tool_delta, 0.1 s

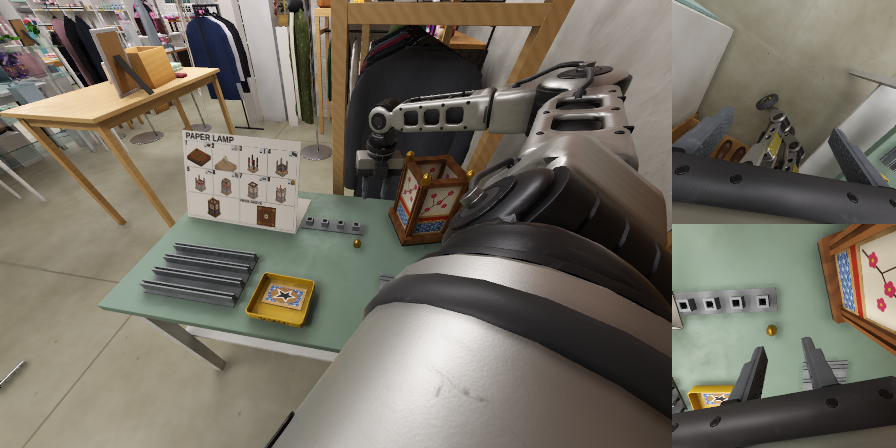R 108 387 509, 0 100 0, 100 0 2, 41. L -410 242 -259, 0 100 0, -20 0 98, 110. Base. Head -50 45. Camera 574, 0 71 71, 100 0 0

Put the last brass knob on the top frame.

R484482551500500444500 L500500500 E501500
